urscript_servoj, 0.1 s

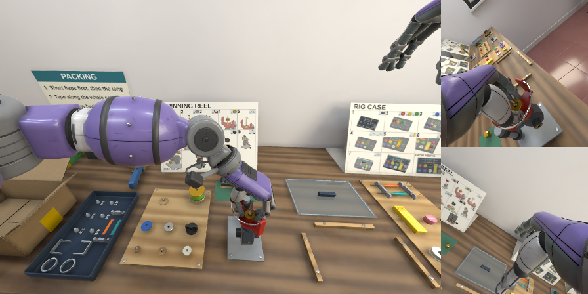R joints 137 58 -64 88 -100 100 -153, 530 -324 458, 0 0 -100, 100 0 0, 96, tips 15 -12 123, 21 106 124, 4 106 125, -13 107 122. L joints 123 29 -101 106 108 -47 -27, 425 -51 161, 0 1 -100, 11 99 1, 23, tips 16 -29 124, 24 -66 126, 6 -66 124, -10 -43 56. Torso joints 417. Base. Head 3 34. Camera 179 5 516, 82 4 -56, 5 -100 0
servoj([2.3902, 1.0094, -1.1220, 1.5292, -1.7410, 1.7502, -2.6729]) # right
rq_move(0) # right
set_thumb([0.015, -0.012, 0.123]) # right
set_index([0.021, 0.106, 0.124]) # right
set_middle([0.004, 0.106, 0.125]) # right
set_ring([-0.013, 0.107, 0.122]) # right
servoj([2.1416, 0.5063, -1.7580, 1.8463, 1.8917, -0.8234, -0.4788]) # left
rq_move(195) # left
set_thumb([0.016, -0.029, 0.124]) # left
set_index([0.024, -0.066, 0.126]) # left
set_middle([0.006, -0.066, 0.124]) # left
set_ring([-0.010, -0.043, 0.056]) # left
set_torso([0.417])
set_base([0.000, 0.000, 0.0000])
set_head([0.0504, 0.6004])

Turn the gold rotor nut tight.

servoj([2.3863, 1.0104, -1.1233, 1.5316, -1.7418, 1.7475, -2.6717]) # right
servoj([2.2651, 0.5211, -1.9038, 1.9929, 1.5812, -0.6523, 0.1189]) # left
set_index([0.023, -0.066, 0.126]) # left
set_middle([0.006, -0.065, 0.124]) # left
set_torso([0.418])
set_head([0.0507, 0.6015])
